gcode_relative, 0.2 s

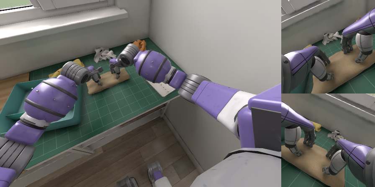R 623 -67 33, 1 21 -98, 98 18 5, 35, tips 14 21 124, 21 72 126, 4 72 125, -13 72 122. L 613 29 32, 5 -20 -98, -100 -4 -4, 35, tips 15 -22 124, 21 -72 125, 4 -72 125, -12 -72 122. Base. Head -23 56. Camera 151 -28 500, 51 -22 -83, -40 -92 0

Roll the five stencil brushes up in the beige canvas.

T1 G91 G1 X-9.2 Y-1.6 Z-0.3 A0.0 B0.0 C0.0 S35.9
T2 G91 G1 X-8.9 Y-1.4 Z0.4 A0.0 B0.0 C0.0 S35.4
